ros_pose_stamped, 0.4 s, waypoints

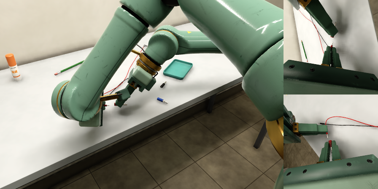R 542 241 36, 12 62 -77, 78 -55 -32, 8. L 560 294 33, 57 -47 -67, -55 38 -74, 4. Camera 74 494 460, 65 -46 -60, -56 -83 2
right_pose: {position: {x: 0.5423, y: 0.2405, z: 0.0361}, orientation: {x: -0.857, y: -0.390, z: -0.196, w: 0.273}}
right_gripper: {position: 0.0079}
left_pose: {position: {x: 0.5597, y: 0.2942, z: 0.0331}, orientation: {x: -0.412, y: 0.816, z: -0.372, w: 0.161}}
left_gripper: {position: 0.0038}

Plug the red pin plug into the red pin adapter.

right_pose: {position: {x: 0.5422, y: 0.2404, z: 0.0361}, orientation: {x: -0.857, y: -0.390, z: -0.196, w: 0.273}}
right_gripper: {position: 0.0000}
left_pose: {position: {x: 0.5613, y: 0.2880, z: 0.0334}, orientation: {x: -0.418, y: 0.813, z: -0.371, w: 0.163}}
left_gripper: {position: 0.0004}
